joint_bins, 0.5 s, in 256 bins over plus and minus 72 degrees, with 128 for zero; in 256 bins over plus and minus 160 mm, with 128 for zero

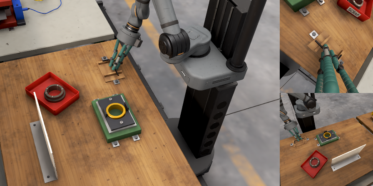R joints -23 106 37 133 51 41 115, 384 -158 31, 49 19 -85, 87 1 50, 24. Torso joints 780. Base. Camera 820 1041 1209, -30 -61 -73, -92 38 6

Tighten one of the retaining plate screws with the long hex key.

127 127 131 127 131 127 127 0 128 128 128 128
